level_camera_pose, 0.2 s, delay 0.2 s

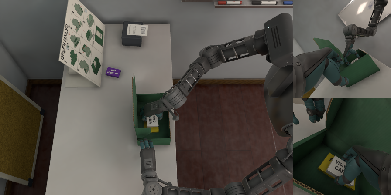R 23 1335 542, 0 100 1, -100 0 -3, 54, tips 15 9 125, 21 78 125, 4 79 126, -12 79 121. L 6 1274 370, -9 77 63, 7 64 -77, 49, tips 15 -15 124, 21 -79 125, 4 -79 125, -13 -80 122. Base. Camera 2147, 0 90 44, 100 0 0
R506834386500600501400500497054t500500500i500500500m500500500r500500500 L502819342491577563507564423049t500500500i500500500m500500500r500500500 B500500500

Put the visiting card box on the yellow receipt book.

R506834386500600501400500497091t500479499i500524500m500524500r500523500 L502818342491577563507564423050m500500499
